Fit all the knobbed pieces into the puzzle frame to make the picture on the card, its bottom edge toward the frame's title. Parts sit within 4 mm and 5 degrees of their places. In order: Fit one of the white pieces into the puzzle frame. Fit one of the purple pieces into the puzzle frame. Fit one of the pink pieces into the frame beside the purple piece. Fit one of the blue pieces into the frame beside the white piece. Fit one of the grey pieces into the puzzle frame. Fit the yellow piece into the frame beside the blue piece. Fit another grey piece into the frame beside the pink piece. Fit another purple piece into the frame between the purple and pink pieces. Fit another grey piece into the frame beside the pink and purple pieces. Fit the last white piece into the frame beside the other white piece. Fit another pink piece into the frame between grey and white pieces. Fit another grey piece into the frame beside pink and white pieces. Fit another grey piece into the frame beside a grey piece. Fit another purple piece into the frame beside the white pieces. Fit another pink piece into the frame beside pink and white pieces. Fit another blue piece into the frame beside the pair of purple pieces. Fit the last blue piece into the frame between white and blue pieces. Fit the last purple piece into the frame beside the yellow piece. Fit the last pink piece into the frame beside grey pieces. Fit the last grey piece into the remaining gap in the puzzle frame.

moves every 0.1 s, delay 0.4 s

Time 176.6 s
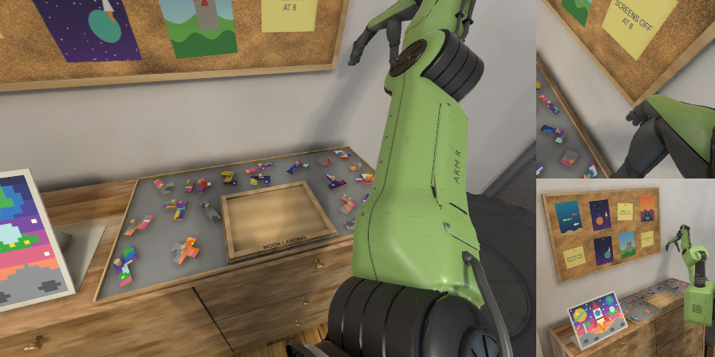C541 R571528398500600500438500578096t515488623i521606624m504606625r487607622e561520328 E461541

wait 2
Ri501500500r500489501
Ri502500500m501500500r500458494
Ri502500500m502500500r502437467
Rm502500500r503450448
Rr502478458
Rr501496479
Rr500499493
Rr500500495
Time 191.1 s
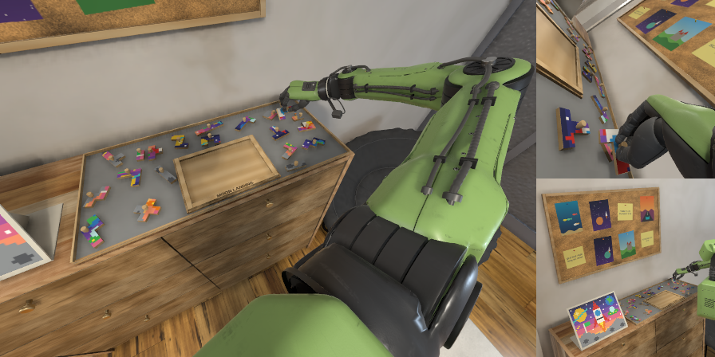C552 R518600403468585542407463504004t515536624i524554626m506557625r490540563e585541324 E460552

R487499469496471486500
R487500470496471487500
R487500471495470488500
R487500472494470489500
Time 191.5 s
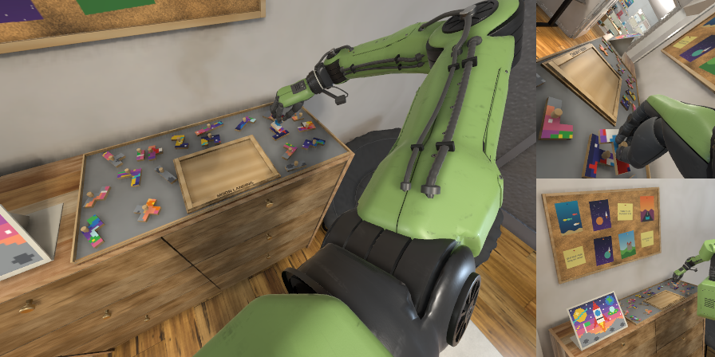C552 R512600388475594524407484467004t515536624i524554626m506557625r490540563e572527330 E460552

R486501473494471489500
R487501478494476492500
R490501484495482494500
R495500491497490497500
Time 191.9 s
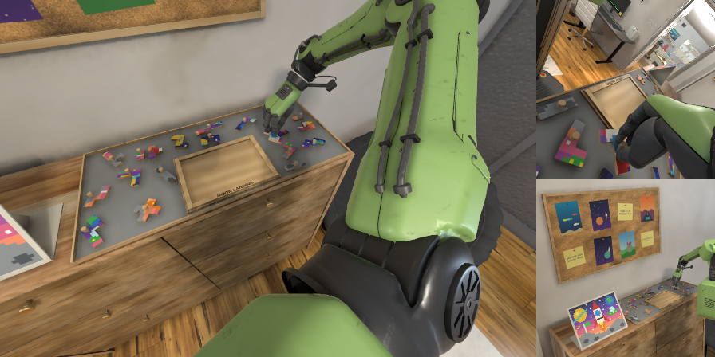C552 R506600374487599509429496430004t515536624i524554626m506557625r490540563e554517334 E460552

hold
hold
R501500500
B500500501
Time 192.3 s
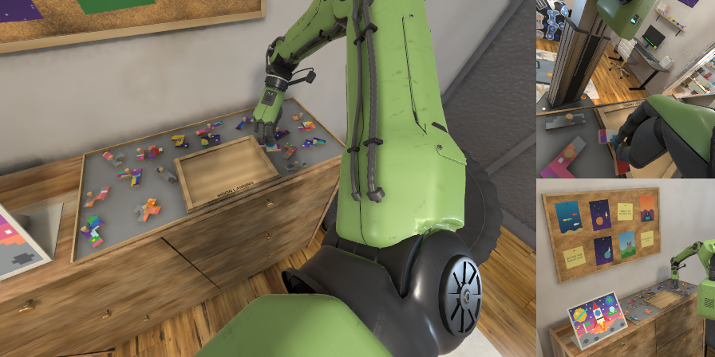C552 R502601365498600498458497410004t515536624i524554626m506557625r490540563e536515337 E460552

B500500511
B500500528
B500500546
R497500499 B500500557
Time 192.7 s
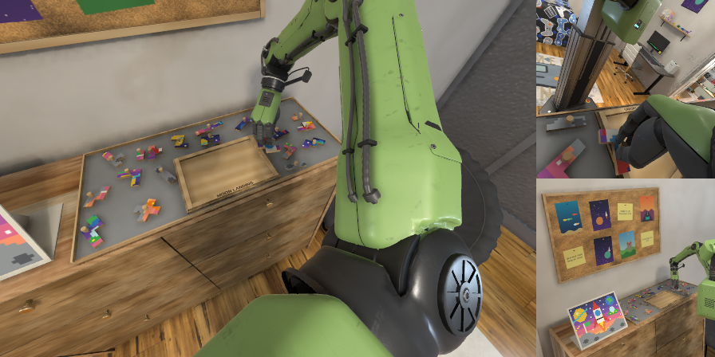C552 R501601364499600496460496408004t515536624i524554626m506557625r490540563e534515337 E460552

B500500561
B500500558
B500500547
B500500530
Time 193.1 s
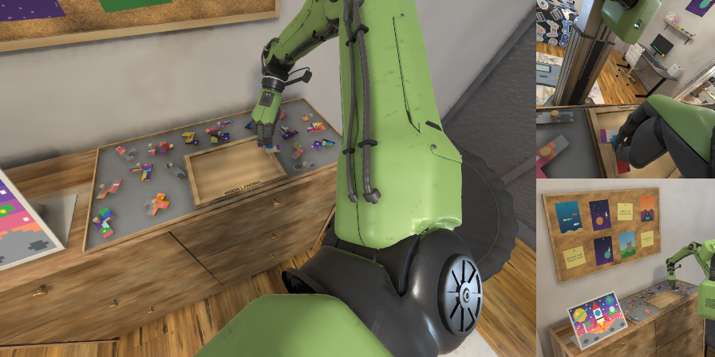C552 R501601364499600497460496408004t515536624i524554626m506557625r490540563e534515337 E460552

hold
R502500501
hold
hold
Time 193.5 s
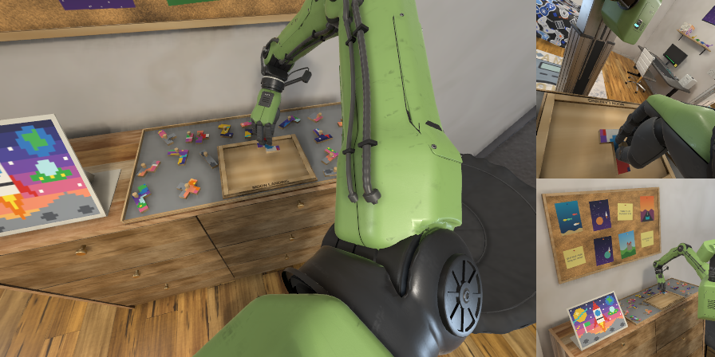C552 R501601363499600497460497408004t515536624i524554626m506557625r490540563e535514337 E460552

hold
R497508499501500499500
R496515498501499497500
R497516498501499498500
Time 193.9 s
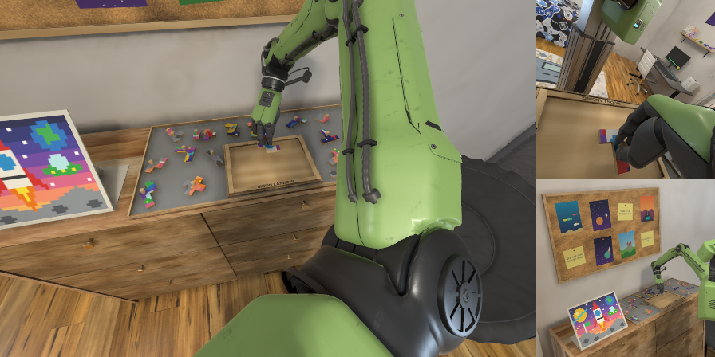C552 R501601364499600497460496408004t515536624i524554626m506557625r490540563e534515337 E460552

R498512500502500499500
R500510499
R500508499
R500505499
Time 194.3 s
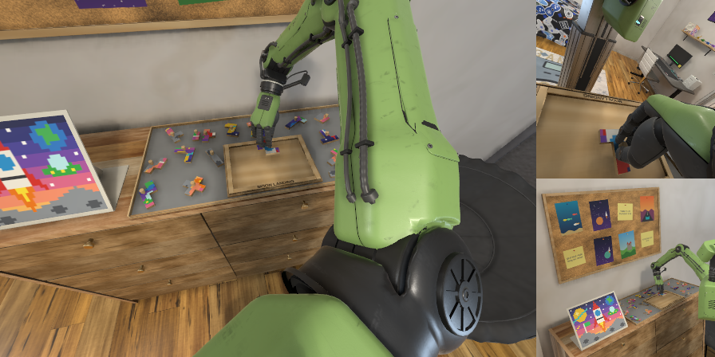C552 R501604363501600497461498408004t515536624i524554626m506557625r490540563e532516337 E460552

R499503500501500500500
R499503500
R500503500
hold
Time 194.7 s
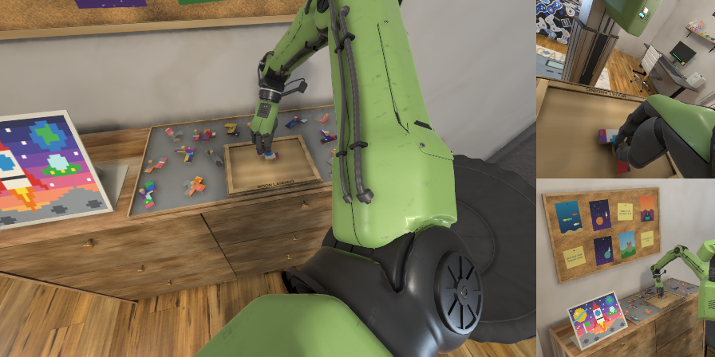C552 R500609363502600499461500408004t515536624i524554626m506557625r490540563e531517338 E460552

hold
hold
R500500500500499500500
Rt500503500i499498500
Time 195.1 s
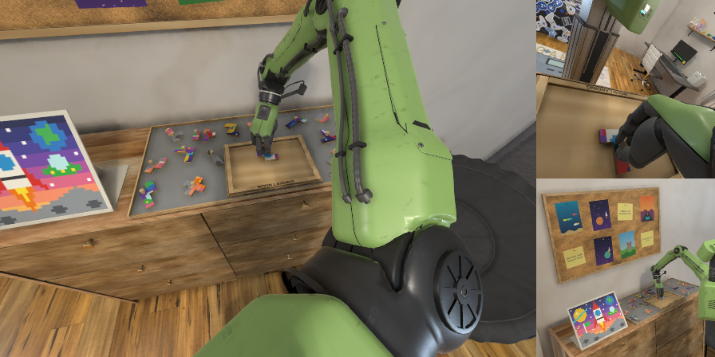C552 R500610363502600500461501408004t515536624i524554626m506557625r490540563e531518338 E460552

Rt500501500i500499500m500499500
Rt500499500i500501500m500501500
Rt500498500i500502500m500502500
Rt500497500i500504500m500504500
Rt500497500
R501500499t500499500i500503500
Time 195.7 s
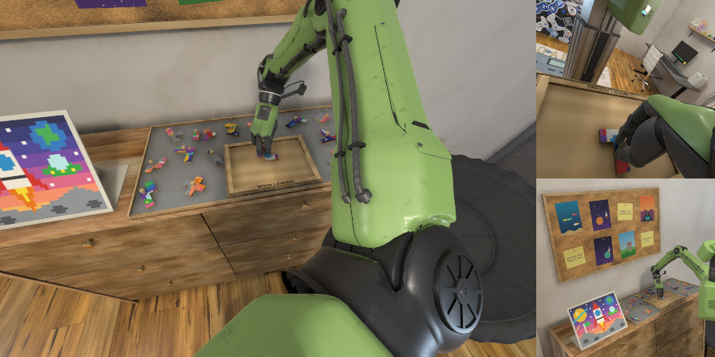C552 R500610363502600500461501408005t515536625i524554626m506557625r490540563e531518338 E460552

Ri500504500r500500502
hold
R500500500i499502500r500500503
R500500500500500500500
hold
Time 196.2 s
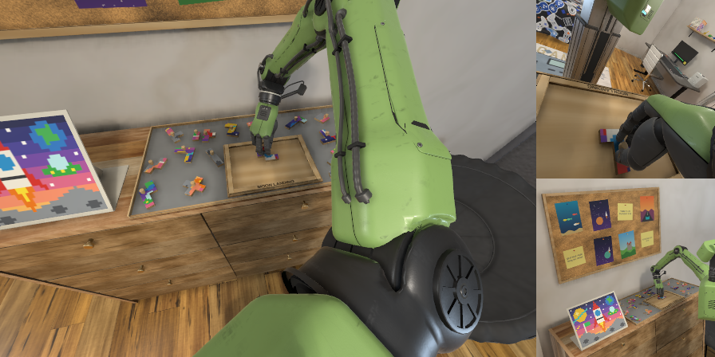C552 R501611363502600500461501408012t515533625i524558626m506561625r490540563e531518338 E460552

R500497500
R500487500499500501500
R501478501498501501500t500497500i500502500m500503500
R508483509499509500500
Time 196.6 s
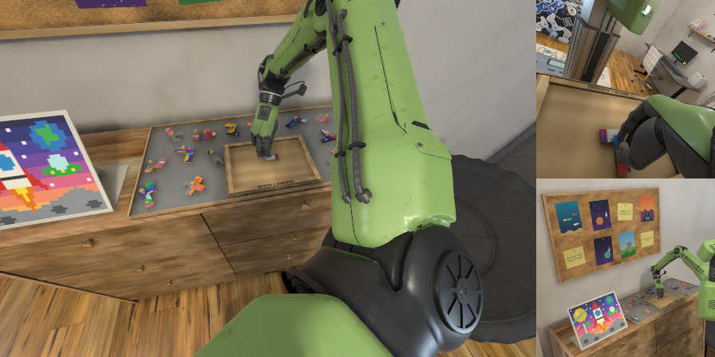C552 R501611363502600500461500408013t515533625i523561626m506561625r490540566e531518338 E460552

R516495517500518499500m500502500
R522501524501525500500
R525501528501528500500
R526500529501530499500
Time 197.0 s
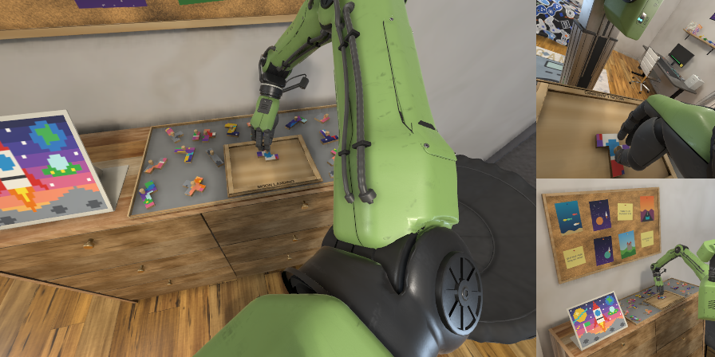C552 R501605364501600498460498409015t515532625i523562626m506562625r490540566e533516337 E460552

R526499529501530499500
R526499529501530500500
R527500529500530500500
R528501529499530500500
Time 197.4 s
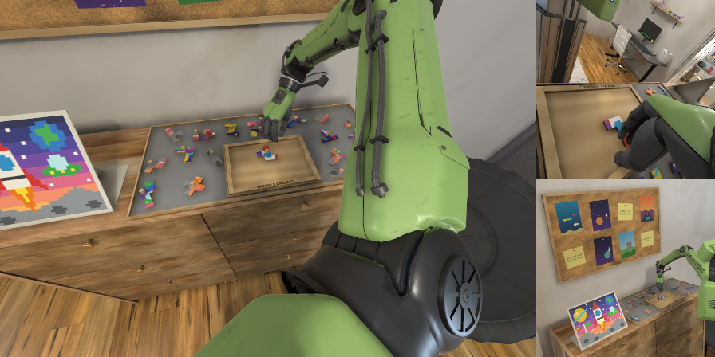C552 R511605374501600498429500430018t515530625i523563626m506564625r490540566e544519337 E460552

R528500529499529500500
R528499528499529500500
R528499528499530500500
R529500527499530501500
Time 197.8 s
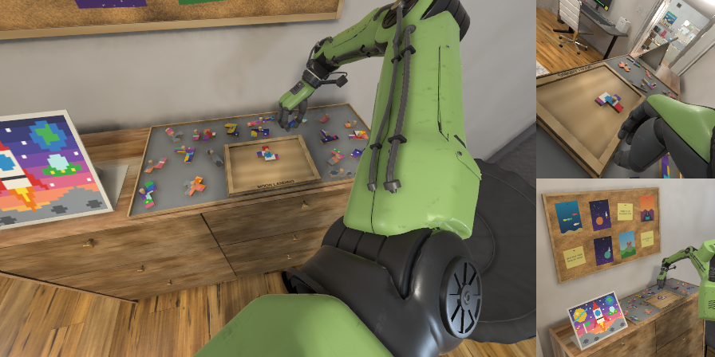C552 R522604387501600498405500468018t515530625i523563626m506564625r490540566e557525336 E460552

R529500525499528501500
R524500521499524501500
R518499515499518501500
R509499508499510500500
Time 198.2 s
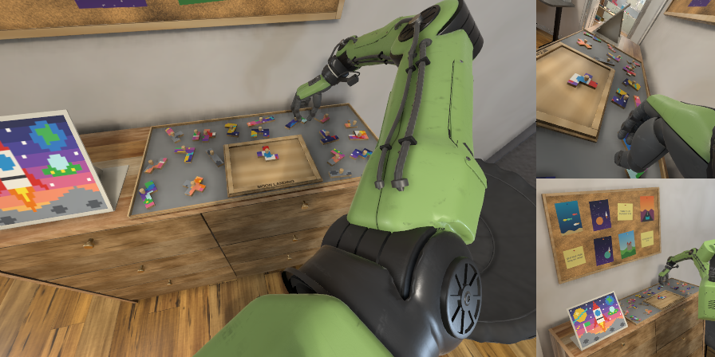C552 R535604399499600496401499512018t515530625i523563626m506564625r490540566e565530335 E460552

R503500503500503500500
hold
hold
B500500502
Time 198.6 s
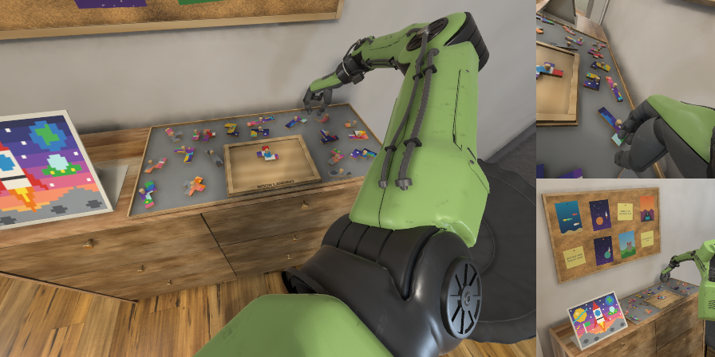C552 R544604406495600494410498543018t515530625i523563626m506564625r490540566e569533334 E460552

B500500511
B500500525
R498500500 B500500535
R497500500 B500500530
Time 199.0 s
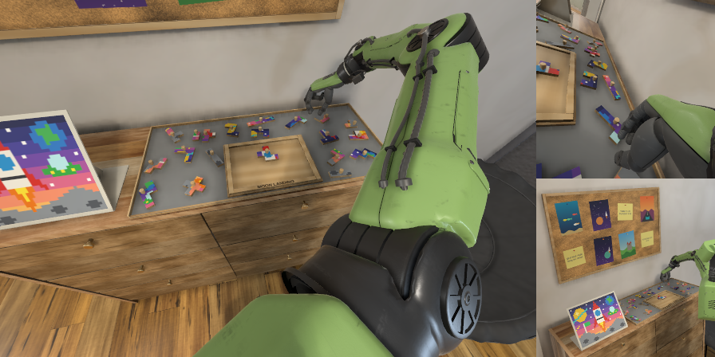C552 R544604407495600495410498544018t515530625i523563626m506564625r490540566e569533334 E460552

B500500515
R502500499
hold
hold
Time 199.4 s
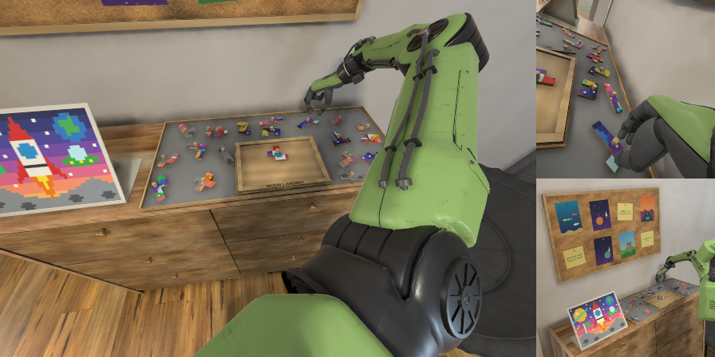C552 R544604407495600495410498543018t515530625i523563626m506564625r490540566e571533333 E460552

hold
R499501500
R500507499500500499500
R500513499501501498500
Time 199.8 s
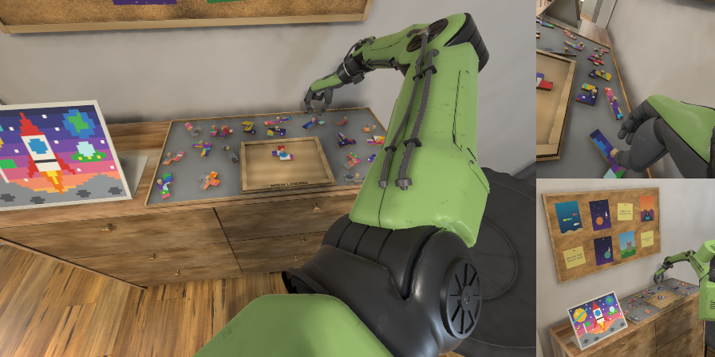C552 R544604407495600495410498543018t515530625i523563626m506564625r490540566e569533334 E460552

R499515499
R499513499502500499500t500502500i500498500
R499510500502500499500t501505499i500497499m500498499r500500499
R499507500502500499500t500505500i500495500m500497500r500500501
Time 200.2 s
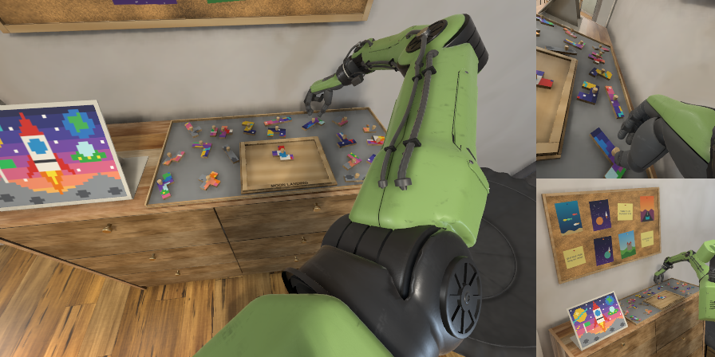C552 R544606406496600495410499544018t515530625i523563626m506564625r490540566e569534334 E460552

Rt500505500i500494500m500495500
R500501500t500504500i500495500r500500501
Rt500505500i500493499m500495500
Rt500501500i500498499m500495500
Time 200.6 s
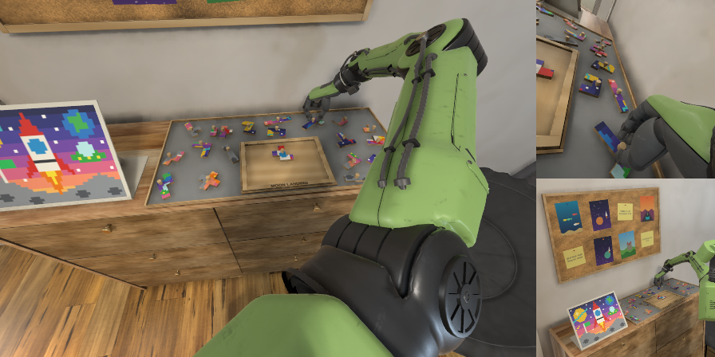C552 R544611406498600497410499544014t515533624i523561625m506563625r490540565e570535334 E460552

Rm500495500
Rt500505498i499497499m500499499r500500499
Rm500501499r500500497
R500495500499500500500
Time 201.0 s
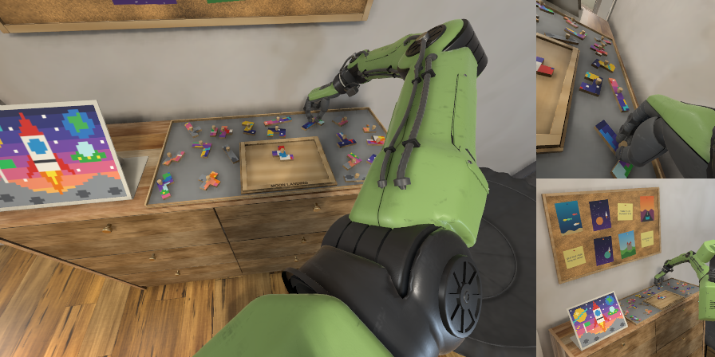C552 R544612406498600498410499544005t515537625i524556626m506557626r490540567e570535334 E460552

R500488500498500501500t501504499i500498499m500499499r500500497
R500479501497500502500
R500473500496500503500
R500477500497500503500
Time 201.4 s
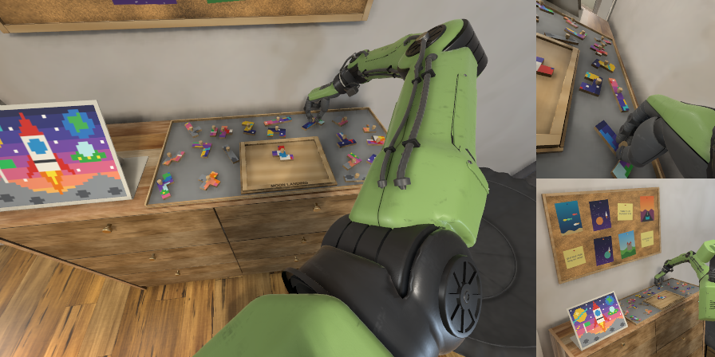C552 R544612406498600498410499544004t515537624i524555626m506558625r490540565e570535334 E460552

R500487499
R500495499
R500498500499500500500
hold
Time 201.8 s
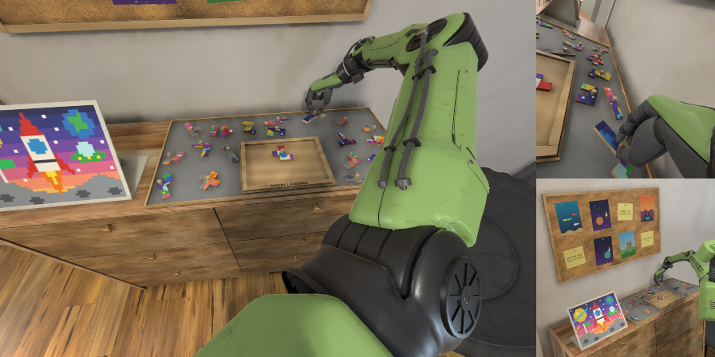C552 R544603406495600493410498544004t515537624i524555625m506558625r490540563e569533334 E460552

hold
hold
R500498500
R500493500e500493500
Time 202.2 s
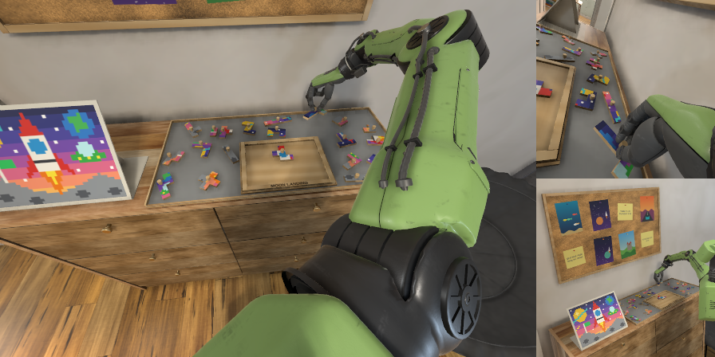C552 R544601406494600492410498544004t515537624i524555625m506558625r490540562e569532334 E460552

R499487500e501487500
R499483499e501482500
R500479499e500480500
R500475500e500478500
R500474500e499478500
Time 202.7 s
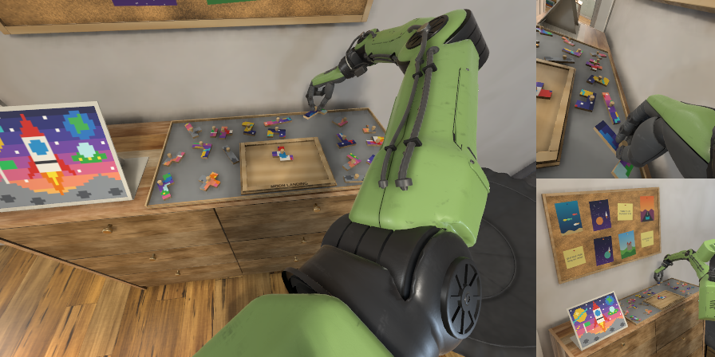C552 R544600406494599492410498544004t515537624i524555625m506558625r490540562e568533334 E460552

R500475500e500477500
R499477499e500478500
R499477499e500478500
R500477499e500478500
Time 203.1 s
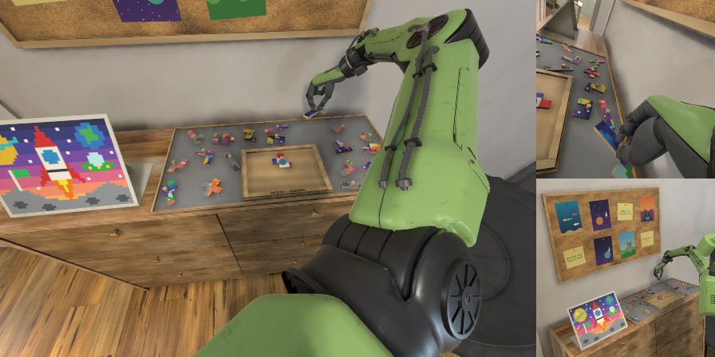C552 R544599406494599492410498544004t515537624i524555625m506558625r490540562e568533334 E460552

R500477499e500478500
R500478499e500478500
R500478499e500478500
R500477500e500478500
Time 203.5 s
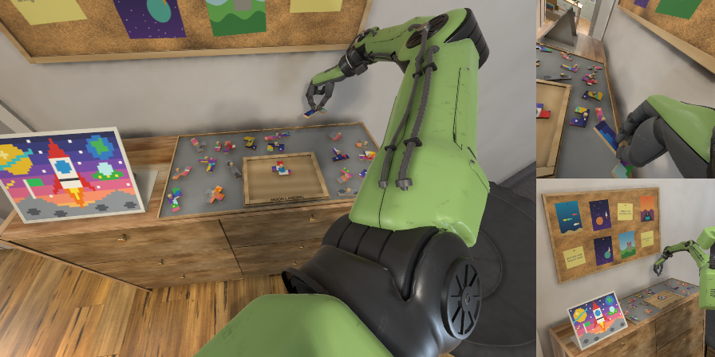C552 R544599406494599492410498544004t515537624i524555625m506558625r490540562e568533334 E460552

R499477500e500478500
R499477499e500478500
R500476499e500477500
R500477499e500478500
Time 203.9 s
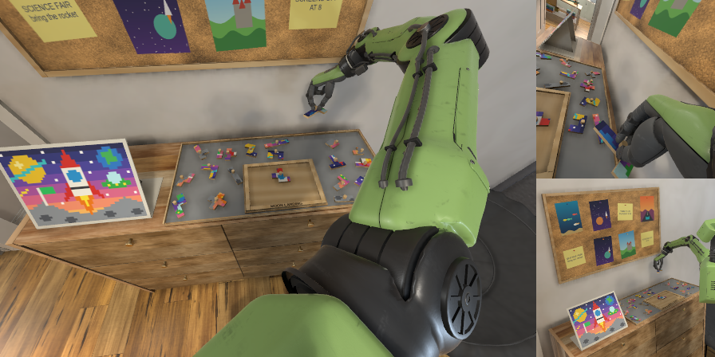C552 R544599406494599492410498544004t515537624i524555625m506558625r490540562e568533334 E460552

R500476499e500477500
R500477499e500478500
R500477500e500478500
R499478500e500478500
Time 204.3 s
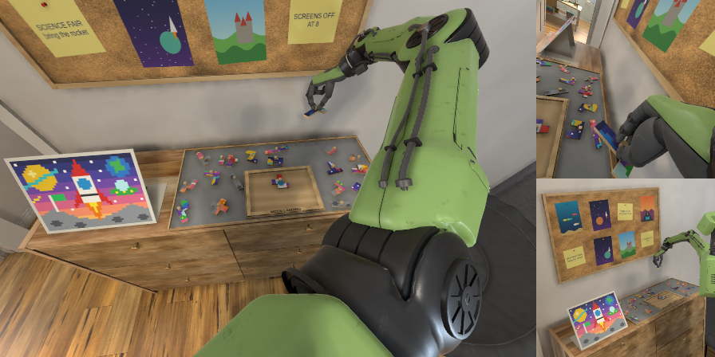C552 R544599406494599492410498544004t515537624i524555625m506558625r490540562e568533334 E460552

R499479499e500478500
R499481499e501479500
R500486499e501482500
R500491500e501488500
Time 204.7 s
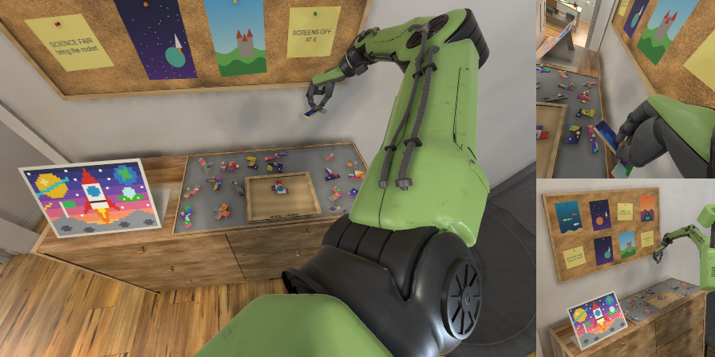C552 R544599406494599492410498544004t515537624i524555625m506558625r490540562e568533334 E460552

R500496500
hold
hold
hold
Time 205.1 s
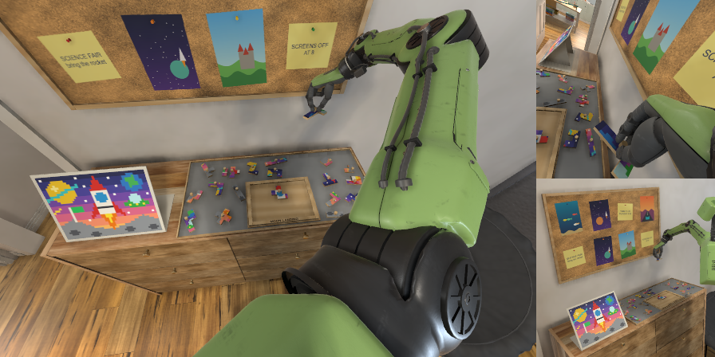C552 R544601406494600492410498544004t515537624i524555625m506558625r490540562e569533334 E460552

R500498500
R500500500501501500500
R501513503502505500500
R502529505504510500500
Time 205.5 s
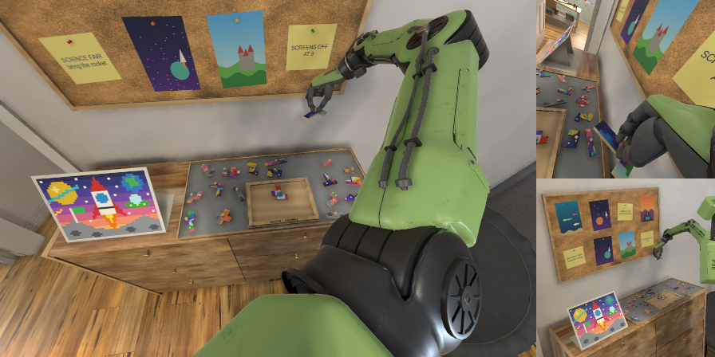C552 R544601406494599492410498544004t515537624i524555625m506558625r490540562e569532334 E460552

R505544504506515501500
R506552501507518502500
R507554495507520502500
R507551490507520502500
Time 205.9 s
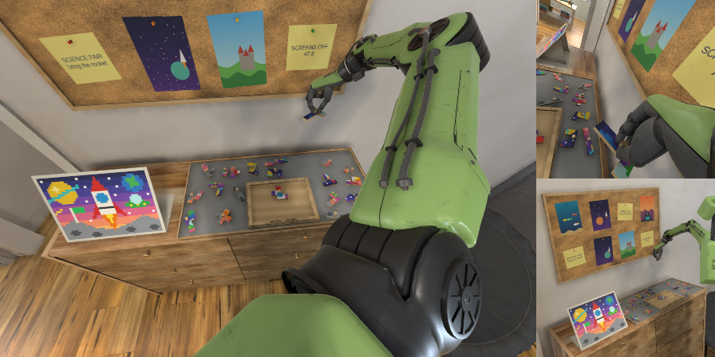C552 R544604407494600494413497548004t515537624i524555625m506558625r490540562e569533334 E460552

R506547485507521503500
R505544481506521503500
R505541477506523503500
R505538474506525503500
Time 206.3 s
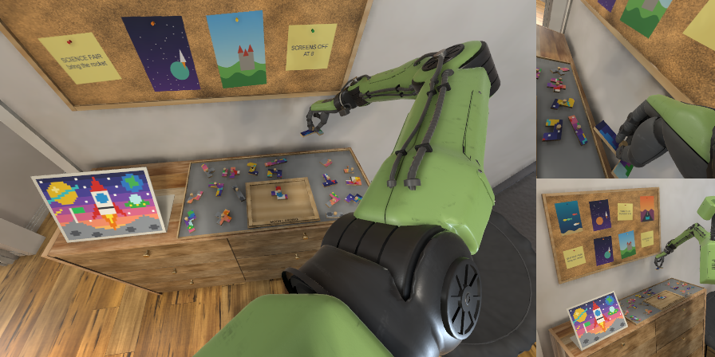C552 R547626407491599505428490569004t515537624i524555625m506558625r490540562e578540330 E460552

R503534471506528503500
R502529471505530504500
R499522473504531504500
R497517475502531503500
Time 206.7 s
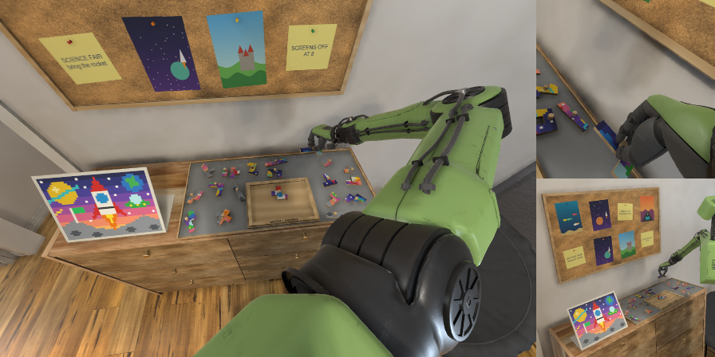C552 R549645399490598517455480587004t515537624i524555625m506558625r490540562e589553322 E460552

R494512478500531502500
R493508480498531503500
R491504481496531504500
R491502482495531504500
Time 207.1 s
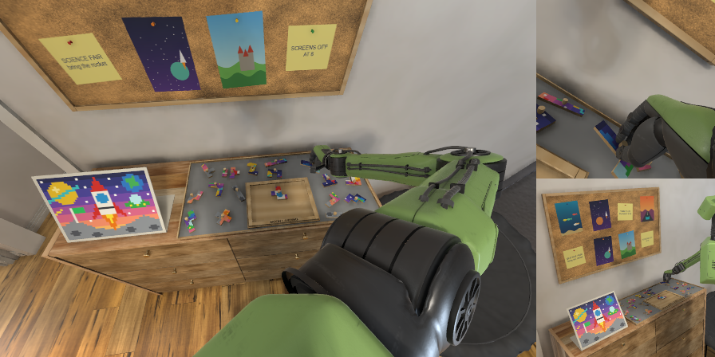C552 R549656387495596527498473596004t515537624i524555625m506558625r490540562e597575308 E460552

R491502482493531504500
R491502483492531504500
R491502482492531505500
R490502482492530504500
